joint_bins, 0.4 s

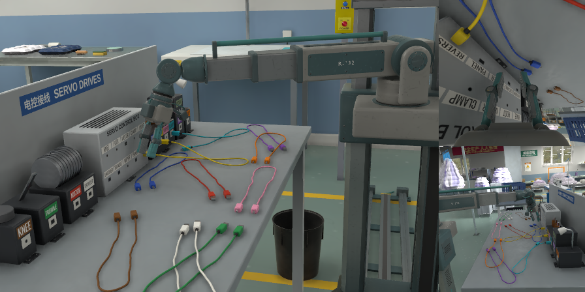R joints 68 89 103 107 12 -70 -42, 367 -676 85, 30 -23 -92, 49 87 -6, 32. Torso joints 634. Base. Camera 1686 -49 537, -91 -29 -30, -29 96 -4

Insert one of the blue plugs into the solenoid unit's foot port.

127 127 136 136 142 116 71 85 128 128 128 128
